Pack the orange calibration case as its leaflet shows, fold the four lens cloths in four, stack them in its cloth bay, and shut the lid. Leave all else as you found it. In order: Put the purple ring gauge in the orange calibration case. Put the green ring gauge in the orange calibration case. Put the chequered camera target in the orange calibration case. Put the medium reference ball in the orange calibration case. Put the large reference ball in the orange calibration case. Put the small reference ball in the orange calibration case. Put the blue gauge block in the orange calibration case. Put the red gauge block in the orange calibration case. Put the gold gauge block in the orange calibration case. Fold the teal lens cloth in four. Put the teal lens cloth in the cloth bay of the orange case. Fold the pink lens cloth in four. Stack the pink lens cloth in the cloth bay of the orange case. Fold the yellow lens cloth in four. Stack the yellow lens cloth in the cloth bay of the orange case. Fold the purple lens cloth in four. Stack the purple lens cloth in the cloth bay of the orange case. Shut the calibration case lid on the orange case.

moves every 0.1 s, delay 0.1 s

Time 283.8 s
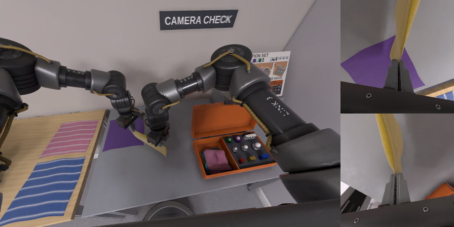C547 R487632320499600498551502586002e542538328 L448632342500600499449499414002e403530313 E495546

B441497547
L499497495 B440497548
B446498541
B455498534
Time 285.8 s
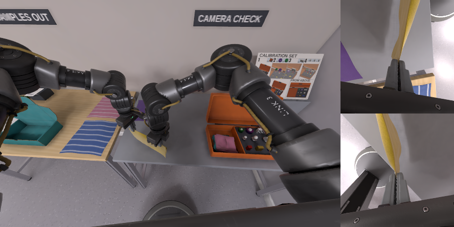C546 R487631321500600500551500586002e542538331 L448631343500600500449500414002e404530316 E495546

hold
hold
hold
hold
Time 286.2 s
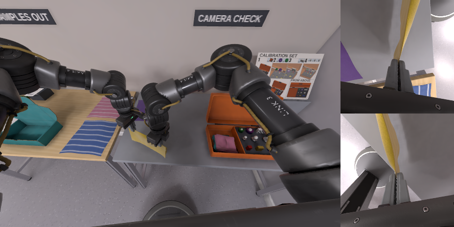C546 R487632321500600500551501586002e542538331 L448631343500600500449500414002e403530316 E495546

hold
hold
hold
hold
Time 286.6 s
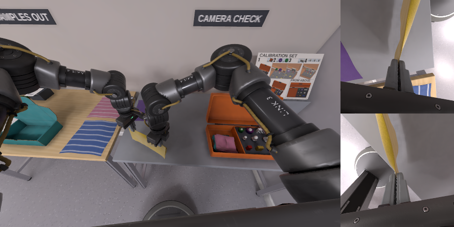C546 R487632321500600500551501586002e542538331 L448631343500600500449500414002e404530316 E495546

hold
hold
hold
hold
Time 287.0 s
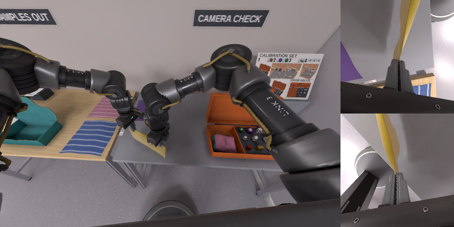C546 R487631321500600500551501586002e542538331 L448631343500600500449500414002e404530316 E495546

hold
hold
hold
hold
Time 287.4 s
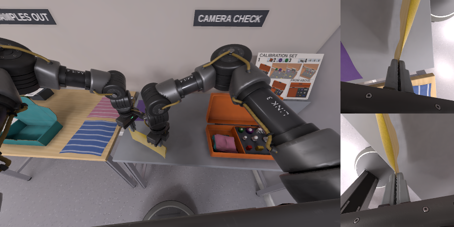C546 R487631321500600500551501586002e542538331 L448631343500600500449500414002e404530316 E495546

hold
hold
R500504501 L501504500
R501509502 L501509501
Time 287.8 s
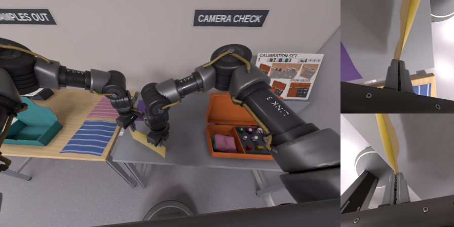C546 R487632321500600500551501586002e542538331 L448631343500600500449500414002e404530316 E495546

R502514503 L502514503
R503516505 L503516505499500500500
R505517509499500500500 L506517509499500501500
R507517513499500501500 L508517513499500501500
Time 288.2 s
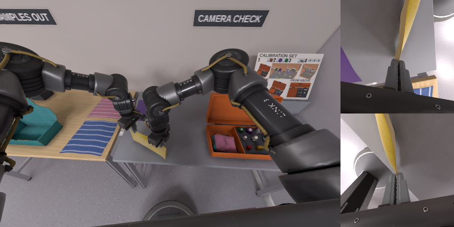C546 R488636322500600500551501586002e542542332 L449636344500600499449499414002e405534317 E495546

R510517516498500501500 L510518516499500501500
R511519517498500501500 L510519517499500501500
R511520518498500501500 L511520518499500501500
R510521519499500502500 L511521518498500501500
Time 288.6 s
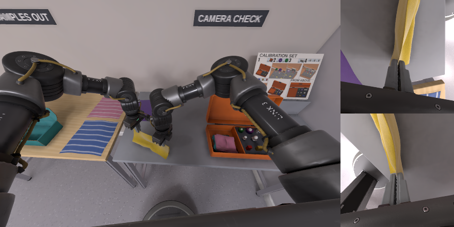C546 R491643328499600497551503586002e546547333 L452643350498600497449497414002e412540320 E495546

R511522519499500502500 L511522519498500501500
R511522519498500502500 L511522519e526527505
R512523519 L511522520499500501500e528527504
R512521519499500501500e507512502 L511522519499500501500e531527504
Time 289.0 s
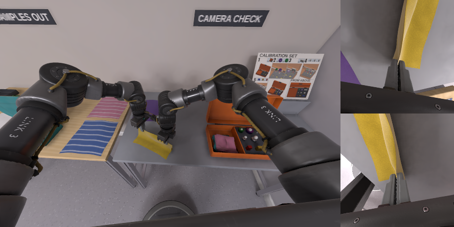C546 R495652335497600495550506586002e551554334 L457652357497600494449494414002e423549323 E495546

R511520518499500501500 L510521518499500502500e534528502
R510517517498500501500 L510517517499500501500e533528500
R509516515 L509516515499500501500e534526499
R508513514499500501500 L508513514e534525497
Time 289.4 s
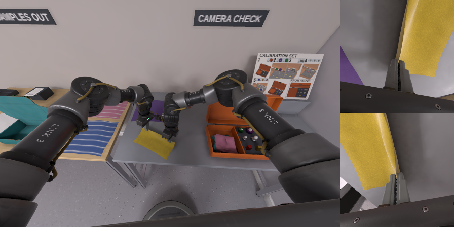C546 R499660342496600492550509586002e553558334 L461660364496600492449491414002e435560324 E495546

R507510512 L507510513500500501500e533524494
R506507510 L506507510e529520494
R503504505 L504505506
hold
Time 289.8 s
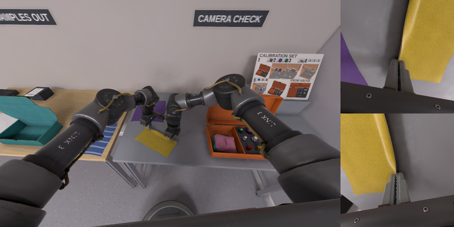C546 R502664347495599491550510586002e554561334 L464664369495599491450490414002e448569322 E495546

R500500500 L500500500
hold
hold
hold
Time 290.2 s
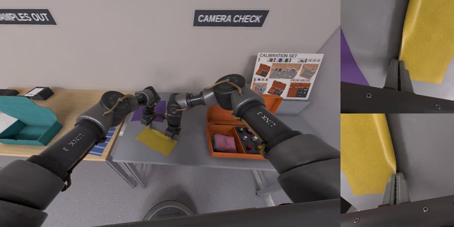C546 R503664348495599491550510586002e554561334 L464664370495599492450490414002e450570321 E495546

R501500502500500500510 L501500501499500500510
R502500503499500500520 L502500503499499500520
R503500505 L503500504
R504500505500500500525 L503499505500500500526
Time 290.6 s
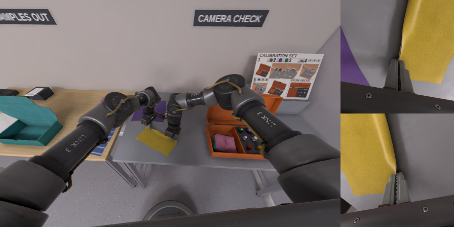C546 R503664348495599491550510586006e554561334 L464664371495599491450489414004e452571321 E495546

R503499505 L503499505
R502498504 L503499505
R502496503 L502497503
R501494502 L501494502e498493502
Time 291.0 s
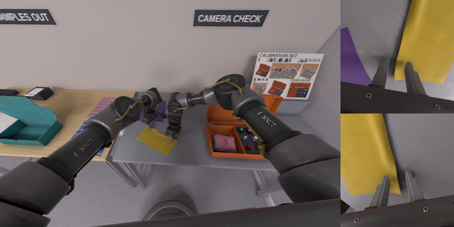C546 R504664350495599491550511586031e554561334 L466664372495599490450489414030e457573319 E495546

R500488501 L501488501e492483505
R500484500500499500500 L500484499500499500500
R503484501500495500500 L499484493500494499500
R506487502501490500500 L499487486500489499500
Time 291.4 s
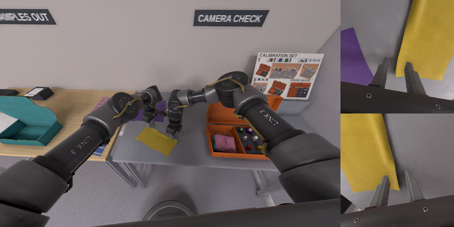C546 R504660351495599491550510586031e555558334 L466660373495599491450489414030e455569320 E495546

R507489503501486500500 L501488482500486498500
R506489503502485501500 L503488480501485498500
R506489503502484502500 L505489478501484497500
R506490503502483503500 L507489477500483497500
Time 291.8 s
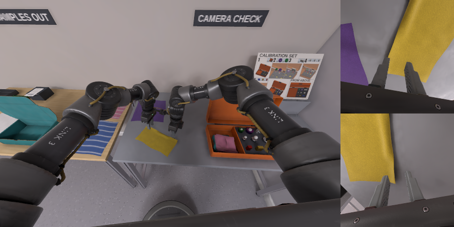C546 R506655352496600492535509593031e557554334 L466656367498600491465491407030e441561323 E495546

R505490503502483503500 L509490475500482496500
R504491502503482504500e507486499 L510491475501482495500
R502491501503482504500e509486500 L511492474501481495500
R501491499502482504500 L512492474501481495500
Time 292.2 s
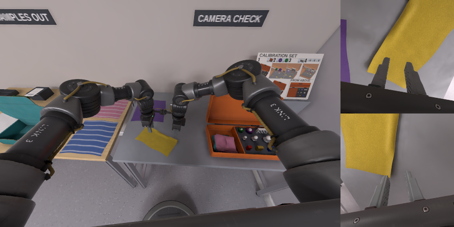C546 R508651353493600494513507599031e560549334 L469651358505600493487493401030e425560323 E495546

R499491499502481505500 L515492475501480495500
R500495497501481505500 L516495475502480495500
R499496497501481505500 L517496476502480496500
R499498496501481505500 L518497477503481496500
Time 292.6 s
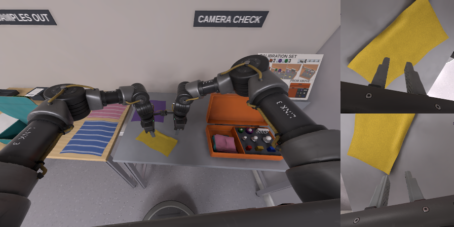C546 R509649353488599494487504599031e564546335 L475649348513599498513496401030e416563322 E495546

R498500495501480505500 L518500478503480496500
R498501493501481505500 L518500480503481496500
R497502492500481505500 L519502480503481496500e503508500
R497502491500481504500 L518502482503481497500e509502502
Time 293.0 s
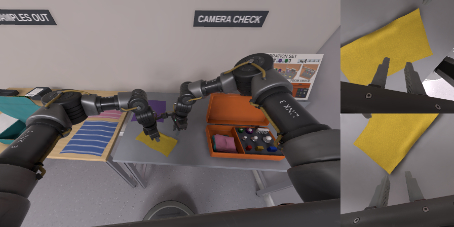C546 R508649351484598492462501592031e566545334 L481649340517598506539499408030e413567321 E495546

R497502492500481504500e502504500 L517503484503481498500e514495504
R498502491500481503500e500505500 L516502485503481499500
R499503491500482503500e499505500 L515503486503482499500
R498503490500483502500e496500500 L515503487502483500500e523497504
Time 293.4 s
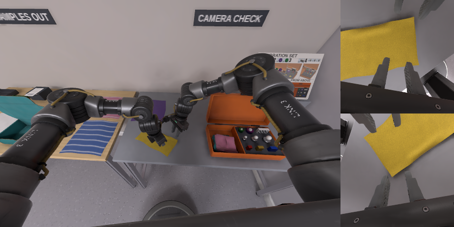C546 R507649347481597487440499580031e567545334 L488649333518597515561501420030e418566322 E495546

R498504491500484502500 L513504488501484501500e529492504
R498505492500484501500 L512505489501484501500e528492504
R499504494501485501500e496504500 L510504490501485501500e528492502
R499504495501486501500e499507501 L508504492501486501500e526490502
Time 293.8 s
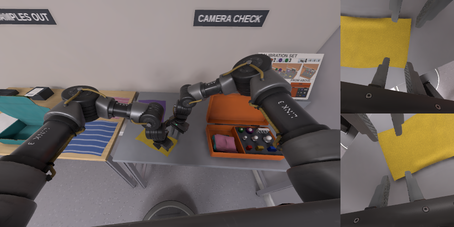C546 R506651344483597483421497562031e564546334 L494651328513597521579503438030e430564323 E495546

Re501507500 L505502495500491501500e517492501
R500501499500496500500 Le508498500
R500499500 L500500500
hold
